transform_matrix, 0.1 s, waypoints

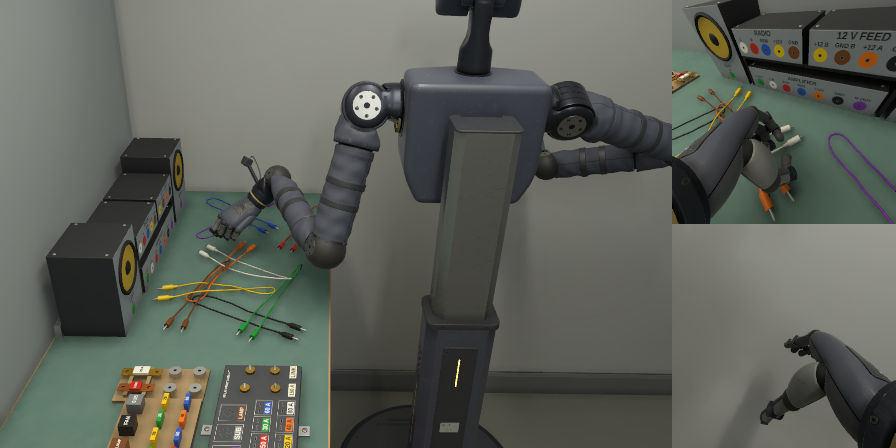R 448 -253 203, 71 0 -71, 71 0 71, 96, tips 15 -12 123, 21 106 124, 4 106 125, -13 107 122, -28 104 102. L 236 583 52, 33 34 -88, 72 -70 0, 10, tips 18 -29 106, 18 -64 107, 6 -44 74, -10 -40 66, -21 -39 59. Base. Camera -1297 324 929, 88 -3 -48, -2 -100 2
right matrix: -0.002 0.706 0.708 0.448 1.000 0.001 0.002 -0.253 0.001 0.708 -0.706 0.203; gripper: 0.096; thumb: 0.015 -0.012 0.123; index: 0.021 0.106 0.124; middle: 0.004 0.106 0.125; ring: -0.013 0.107 0.122; little: -0.028 0.104 0.102
left matrix: 0.615 0.717 0.328 0.236 0.633 -0.697 0.337 0.583 0.470 0.000 -0.882 0.052; gripper: 0.010; thumb: 0.018 -0.029 0.106; index: 0.018 -0.064 0.107; middle: 0.006 -0.044 0.074; ring: -0.010 -0.040 0.066; little: -0.021 -0.039 0.059
base: 0.000 0.000 0.000

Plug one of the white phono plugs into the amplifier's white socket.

right matrix: -0.002 0.712 0.702 0.449 1.000 0.003 -0.001 -0.253 -0.003 0.702 -0.712 0.203
left matrix: 0.540 0.786 0.301 0.232 0.686 -0.618 0.384 0.587 0.487 -0.001 -0.873 0.043; gripper: 0.009; thumb: 0.018 -0.029 0.107; middle: 0.006 -0.043 0.074; ring: -0.010 -0.040 0.067
